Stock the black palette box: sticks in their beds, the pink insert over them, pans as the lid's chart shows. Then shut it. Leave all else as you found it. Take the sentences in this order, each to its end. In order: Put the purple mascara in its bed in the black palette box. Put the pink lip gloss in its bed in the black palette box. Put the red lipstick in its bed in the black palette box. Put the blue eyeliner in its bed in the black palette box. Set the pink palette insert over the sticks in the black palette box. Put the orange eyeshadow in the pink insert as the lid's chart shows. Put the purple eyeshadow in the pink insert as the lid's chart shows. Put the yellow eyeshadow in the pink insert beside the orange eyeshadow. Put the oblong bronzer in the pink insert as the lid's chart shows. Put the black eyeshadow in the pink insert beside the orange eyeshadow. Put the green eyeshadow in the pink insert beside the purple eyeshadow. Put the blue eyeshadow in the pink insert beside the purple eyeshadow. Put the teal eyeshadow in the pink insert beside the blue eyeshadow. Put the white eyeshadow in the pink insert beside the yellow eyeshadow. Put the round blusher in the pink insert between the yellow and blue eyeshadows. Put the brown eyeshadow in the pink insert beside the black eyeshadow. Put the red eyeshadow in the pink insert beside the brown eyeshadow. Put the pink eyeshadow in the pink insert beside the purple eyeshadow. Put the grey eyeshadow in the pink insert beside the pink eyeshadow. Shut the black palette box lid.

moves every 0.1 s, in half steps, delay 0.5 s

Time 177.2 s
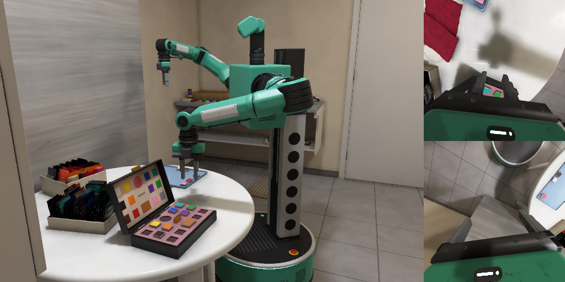C515 R434546725500600500525500403110e482507805 L480615537500600500599500488036e565537507

L489506583500462500500e424486516
L486508582501462502500e421492520
L483508582501462502500
L482512580501462502500
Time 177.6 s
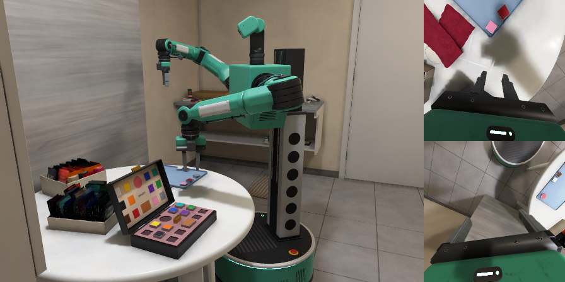C515 R434546725500600500525500403110e482507805 L480614555500600500599500516036e557535508

L481514578502462499500
L480516577502462499500e415500539
L480518577501462502500e415502546
L480518577501462502500
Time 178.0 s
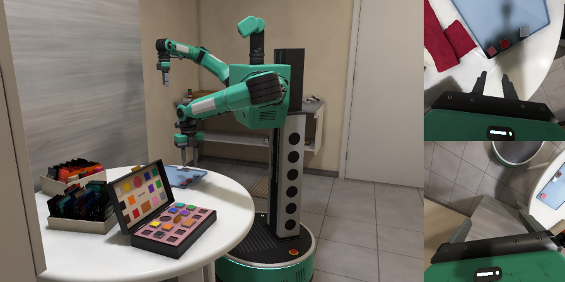C515 R434546725500600500525500403110e482506805 L477615573500600500590500544036e540532511

L481518578501462502500
L478520578500462500500
L478524581500462500500
L479526582501464502500e427520564
